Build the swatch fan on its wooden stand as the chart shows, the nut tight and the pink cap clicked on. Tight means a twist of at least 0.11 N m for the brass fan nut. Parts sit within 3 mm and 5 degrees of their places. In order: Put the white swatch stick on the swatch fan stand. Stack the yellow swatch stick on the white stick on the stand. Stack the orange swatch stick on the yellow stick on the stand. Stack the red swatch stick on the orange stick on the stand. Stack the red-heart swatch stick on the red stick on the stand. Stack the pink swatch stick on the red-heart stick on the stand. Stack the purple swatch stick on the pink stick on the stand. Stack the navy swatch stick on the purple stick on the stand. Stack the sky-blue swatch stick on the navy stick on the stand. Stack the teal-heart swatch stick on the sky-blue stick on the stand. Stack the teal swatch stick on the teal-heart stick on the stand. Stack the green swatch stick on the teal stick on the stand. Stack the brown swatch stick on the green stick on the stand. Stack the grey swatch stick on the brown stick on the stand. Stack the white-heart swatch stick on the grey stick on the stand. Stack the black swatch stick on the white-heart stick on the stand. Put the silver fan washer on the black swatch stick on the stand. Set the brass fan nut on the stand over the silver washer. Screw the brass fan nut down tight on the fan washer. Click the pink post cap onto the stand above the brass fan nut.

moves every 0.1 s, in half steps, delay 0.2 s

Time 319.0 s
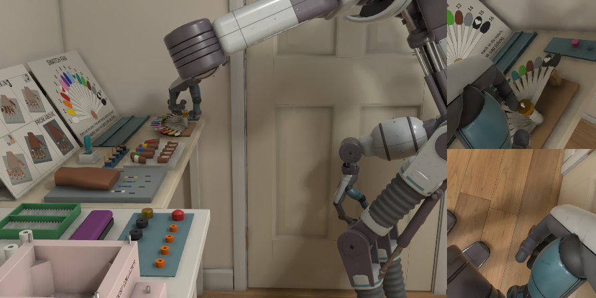C516 R619687667558577475428563529037t521529653i530587655m506587654e709584652 L463590669500600500583500445018t524468633i525413636m509446593e482522537

L530500512i501506498
L528500509i501508498
L517500511i501509497
L478502531i501508498e490500530
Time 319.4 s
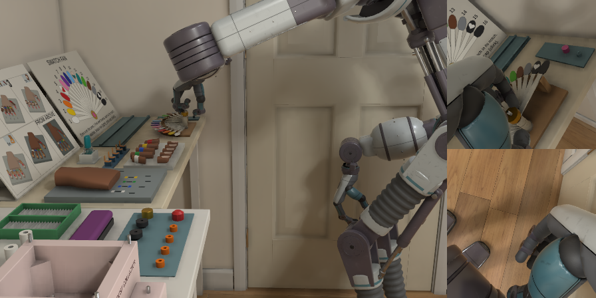C516 R619687668558577475428563529037t521529653i530587655m506587654e709584652 L467590673501600500583499444020t524468633i525410637m509446593e481524542

L442502546e486496543
L448500528i500498500
L479500496i499496501
L498498475
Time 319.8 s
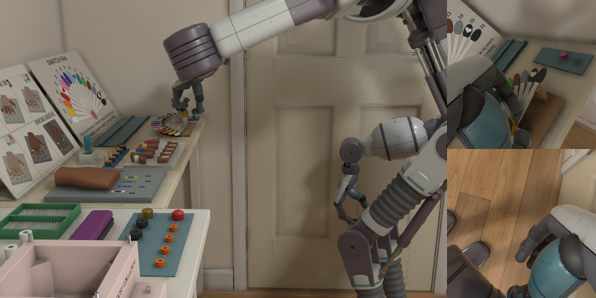C516 R619687667558577475428563529037t521529653i530587655m506587654e709584652 L463590679500600500583499444015t524468633i526419634m509446593e479524548

L501498469
L491502473t497500500
L484504477t496499500
L478502483
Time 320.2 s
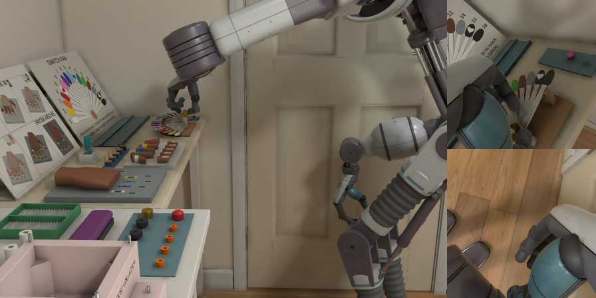C516 R619687667558577475428563529037t521529653i530587655m506587654e709584652 L461590676500600500583499444018t527469633i525416635m509446593e480524545

L472500489
L472500491t498498499
L484500487
L525500469
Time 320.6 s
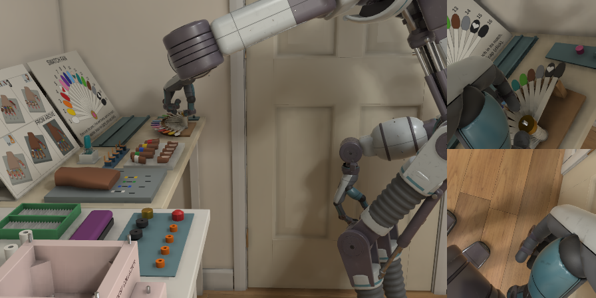C516 R619687667558577475428563529037t521529653i530587655m506587654e709584652 L457590672500600500583500444018t523469634i525416635m509446593e480522541

L561500454t502500500e513490454
L552498472
L521498504
L502504523
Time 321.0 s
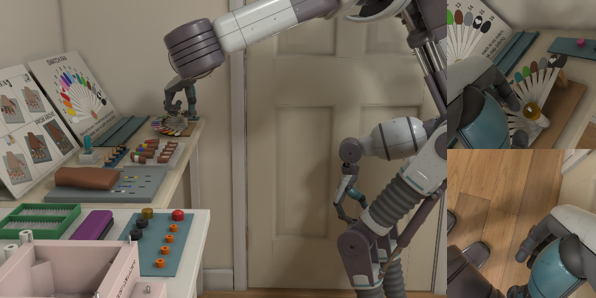C516 R619687668558577475428563529037t521529653i530587655m506587654e709584652 L463590665500600500583500444017t523468633i525416635m509446593e482521534

L499504531
L509502530
L519500526
L526500519
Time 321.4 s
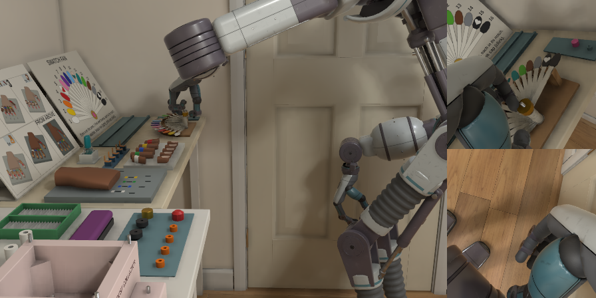C516 R619687667558577475428563529037t521529653i530587655m506587654e709584652 L463590669501600500583500444018t524468633i525413636m509446593e481522539

L529500514i501506499
L528500509i501508498
L521500511i501510498
L479502529i501508497e490500530
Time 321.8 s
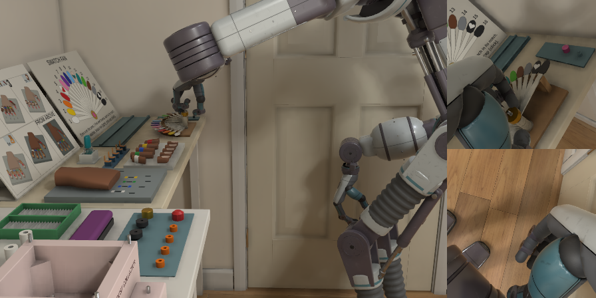C516 R619687668558577475428563529037t521529653i530587655m506587654e709584652 L467590673501600500583499444020t524468633i524409637m509446593e481524542

L439502546e486496543
L448500528i500498500
L481500497i499497501
L496498476
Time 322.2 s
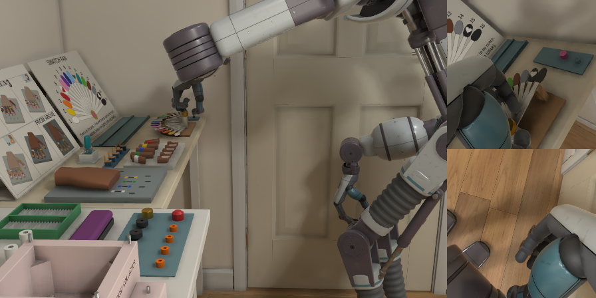C516 R619687667558577475428563529037t521529653i530587655m506587654e709584652 L461590680501600500583499444015t524468633i526419634m509446593e479524549

L498498470i500498501
L492502471t496501500
L483504475t495501500
L476502482t495499499
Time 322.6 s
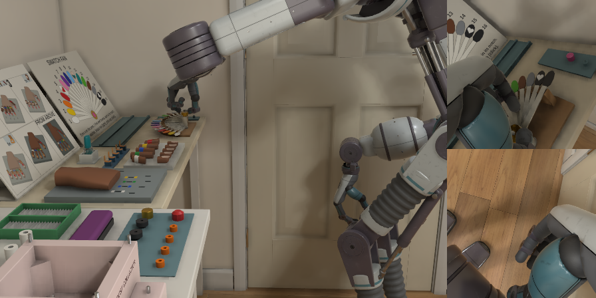C516 R619687668558577475428563529037t521529653i530587655m506587654e709584652 L461590677500600500583499444017t528468633i525416635m509446593e480524546

L472500489
L474500493
L482500491t500498500
L506500483t501499500
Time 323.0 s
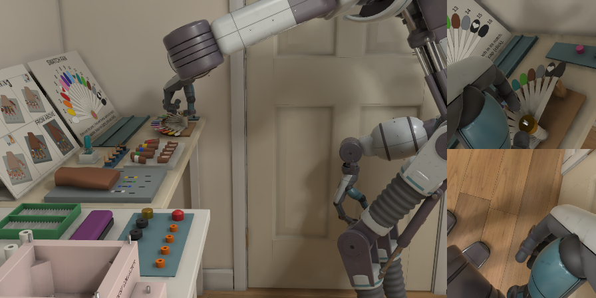C516 R619687667558577475428563529037t521529653i530587655m506587654e709584652 L457590672500600500583500444019t522469633i526415635m509446593e480522541

L529500478t502500500
L534500499e500500500
L531502522
L515502524
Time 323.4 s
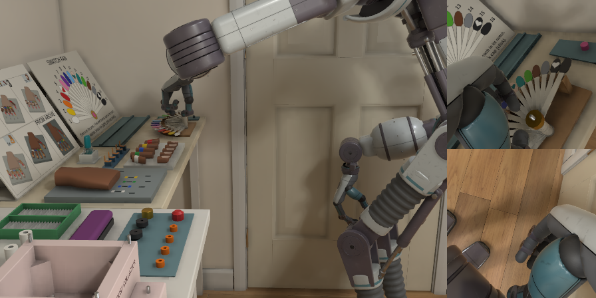C516 R619687668558577475428563529037t521529653i530587655m506587654e709584652 L458590669500600500583500444017t523468633i526415635m509446593e481522538

hold
hold
L501500498
Lt500499500i500502500
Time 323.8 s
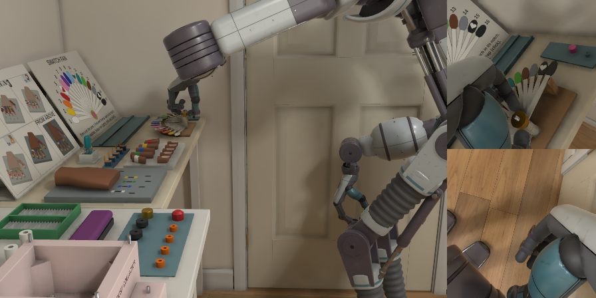C516 R619687668558577475428563529037t521529653i530587655m506587654e709584652 L462591673500600500583500444017t524468633i526415635m509446593e481523541

Lt500495500i500505500
hold
Li500505500
Li501505500
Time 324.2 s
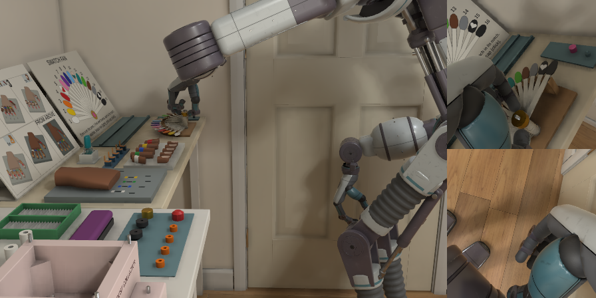C516 R619687668558577475428563529037t521529653i530587655m506587654e709584652 L462591673500600500583500444015t524467633i526417635m509446593e481523541

Lt500499500i500500499
Lt500498500i500499499
Lt500497500
Lt500499499i500503499m500500499
Lt501492496i502511496m500500497
Lt502486494i503516493m500501496
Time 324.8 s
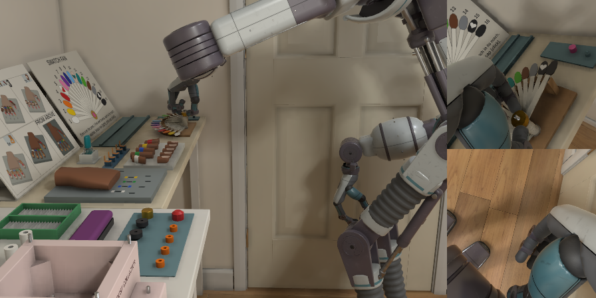C516 R619687668558577475428563529037t521529653i530587655m506587654e709584652 L462591673501600500583499444009t524462633i526419635m509446593e481523541

Lt502485493i503517492m500500496
Lt502484493i503517492m500500496
Lt503482492i504518491m500500496
Lt503483492m500500496
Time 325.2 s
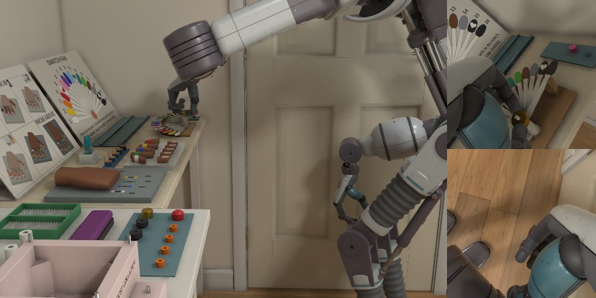C516 R619687668558577475428563529037t521529653i530587655m506587654e709584652 L462591673501600500583499444006t524460632i526423634m509446588e481523541

Lm500500496
hold
Lm500500496
Lt502487494i499514493
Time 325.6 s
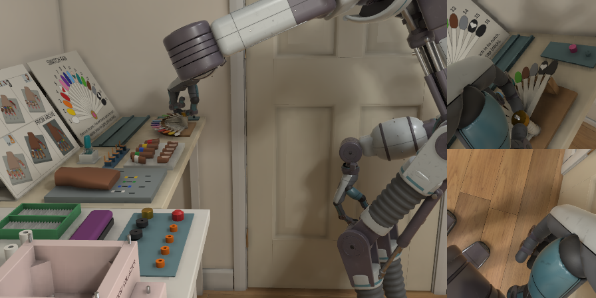C516 R619687668558577475428563529037t521529653i530587655m506587654e709584652 L462591673501600500583500444005t524460632i530423635m509446583e481523541

Lt502491496i498511495m500500496
L500498500500502500500t502494498i499508497m500499498
L499498497500506500500t503491496i502509496m500498499
L499500497500510500500t503488495i502511495
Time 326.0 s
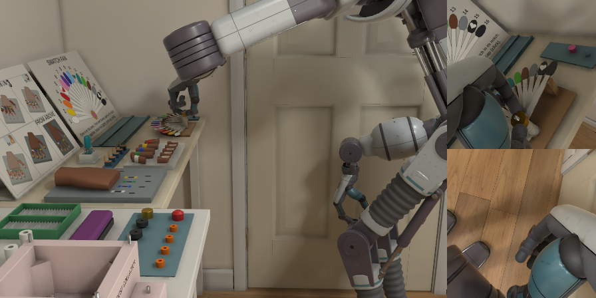C516 R619687668558577475428563529037t521529653i530587655m506587654e709584652 L462591673501600500583500444006t524461632i526423635m509446579e481523541

L500500500500514500500t502487494i502513494
L500500500500514500500t502485494i502515493
Lt502487495i503513494
Lt501491497i502510496m500500499
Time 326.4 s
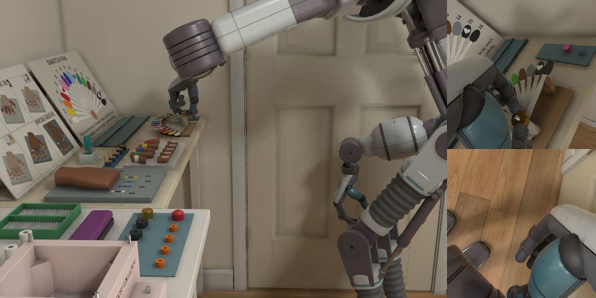C516 R619687668558577475428563529037t521529653i530587655m506587654e709584652 L462591673501600500578499437007t525460632i526423635m509444578e481522540

Lt500494498i501508497
Lt500493497
Lm500500501
hold
L500500500500506500500
L500500500500518500500
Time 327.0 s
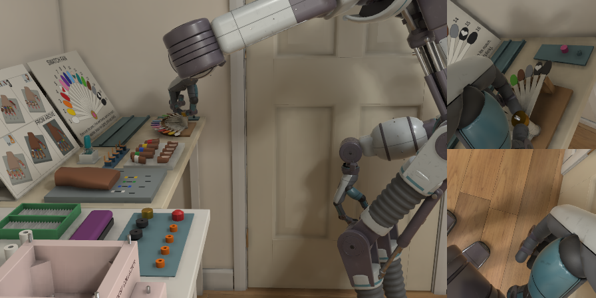C516 R619687668558577475428563529037t521529653i530587655m506587654e709584652 L462591673501600500576499436007t525461633i526423635m509444578e481522540

L500500500500526500500
L500500500500528500500
L500500500501522498500
Lt500491496i502510495
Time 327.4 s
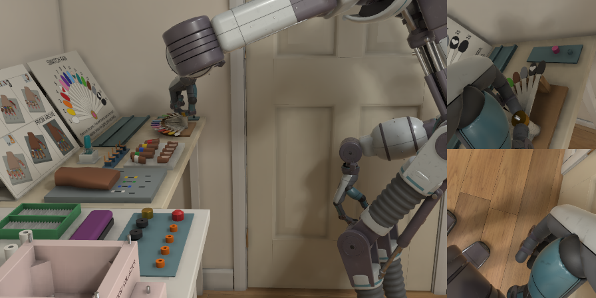C516 R619687667558577475428563529037t521529653i530587655m506587654e709584652 L461591673500600499567499426007t526461633i526423635m509444579e481520538

Lt500489495i502512494
Lt500487494i503514493
Lt500485494i503515493
L502498501500508500500t501483492i504518491e497490498
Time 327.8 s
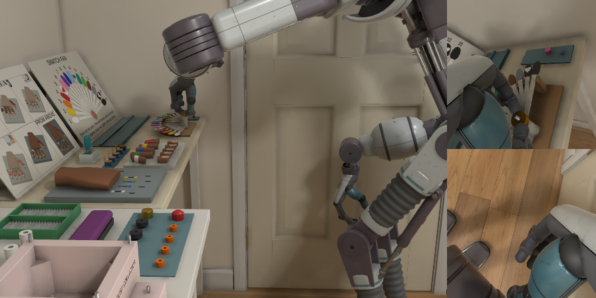C516 R619687668558577475428563529037t521529653i530587655m506587654e709584652 L461591673501600500562499421007t526460632i526423635m509444579e481519537

L502500501500518500500e495484497
L501500503500526500500t501482492i503519490
L501500503500528500500i501519490
L502498501502522501500
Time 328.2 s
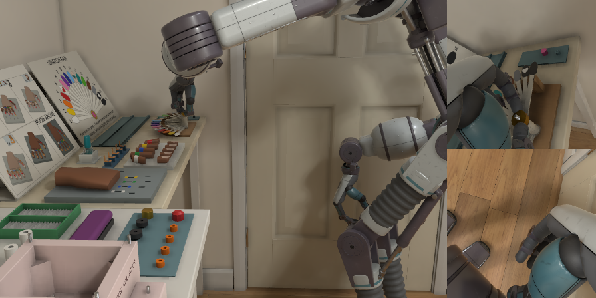C516 R619687667558577475428563529037t521529653i530587655m506587654e709584652 L461591673501600500555499416006t526460632i530423635m509444579e480517537

L502500501501512498500
hold
L500500500500502500500
hold
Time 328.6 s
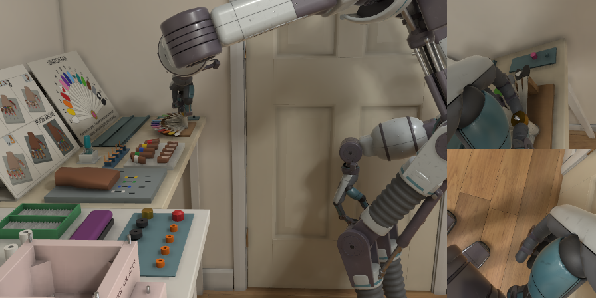C516 R619687668558577475428563529037t521529653i530587655m506587654e709584652 L461591673501600500544500410006t525460633i528423635m509444579e480515536

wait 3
L502502501
hold
hold
L501500503500512500500
L501500503500522500500
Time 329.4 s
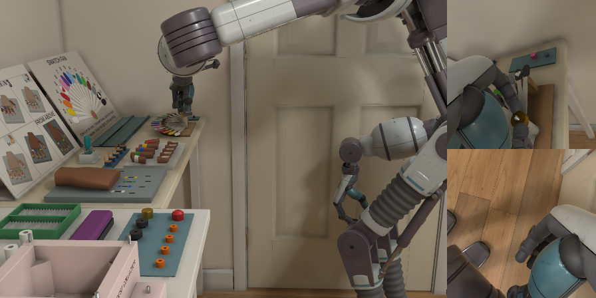C516 R619687667558577475428563529037t521529653i530587655m506587654e709584652 L461591673501600500544500410006t525460633i528423635m509444579e480515536

L501500503500516500500
hold
L502500501500502500500
hold
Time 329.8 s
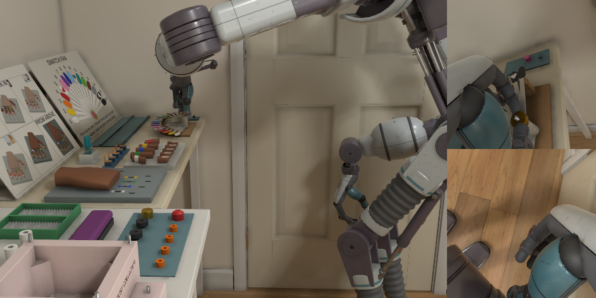C516 R619687667558577475428563529037t521529653i530587655m506587654e709584652 L461591673500600500535500406006t526460633i528423635m509444579e480514536

L500500500500500500500
hold
hold
hold
L500500500500500500500
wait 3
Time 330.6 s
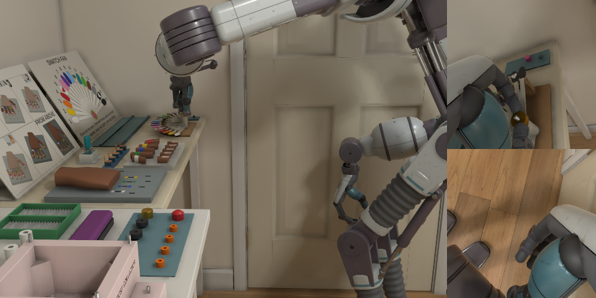C516 R619687668558577475428563529037t521529653i530587655m506587654e709584652 L461591673501600501535500406006t526460633i528423635m509444579e480514535

Lt501483492i502518490
Lt500492497i500509496
Lt501500500i501500500
Lt500501500i501500500
Li501500500
Lt500501500i501500500
Li501499500
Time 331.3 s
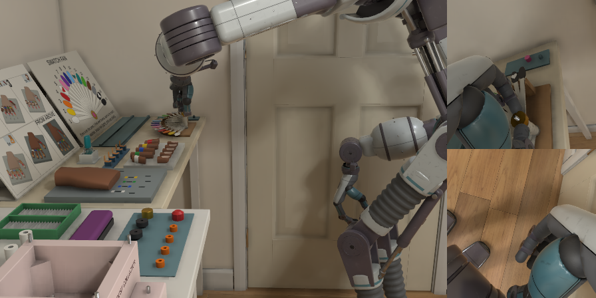C516 R619687668558577475428563529037t521529653i530587655m506587654e709584652 L461591673501600501535500406009t526462633i527421635m509444579e480514536

Lt500506501i500495499m500500501
Lt499507500i499493499m500501507
Li498495500
Lt498502500m500500507
Lt499500500i499500500m500500507
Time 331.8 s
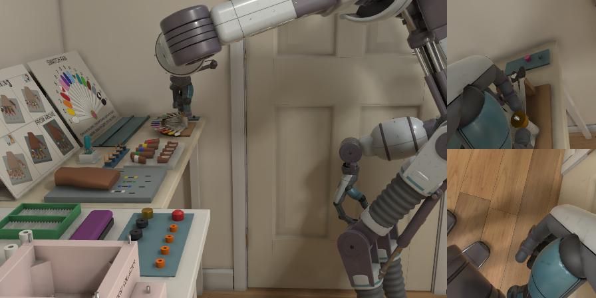C516 R619687668558577475428563529037t521529653i530587655m506587654e709584652 L461591673501600500535500406018t526468633i527415635m509445583e480514535

Li499501500m500501506
Lm500501504
hold
hold
